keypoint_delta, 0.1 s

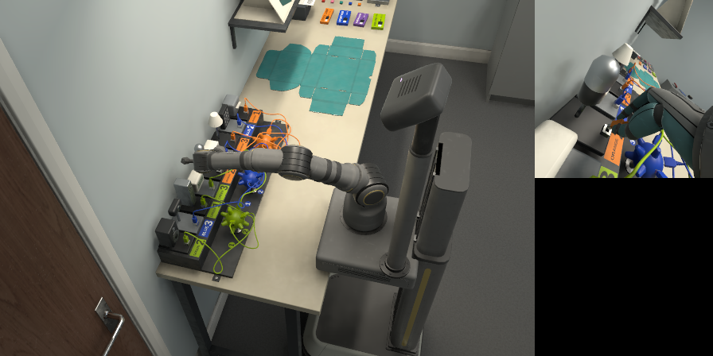R -260 1361 1211, -10 98 19, 41 -14 90, 2, tips 11 29 105, 13 49 106, 6 38 53. Base. Camera 1491, -5 77 64, 100 7 0

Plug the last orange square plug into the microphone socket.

R500501499502499505498500497t502509497i501492497m500500500 B500500500
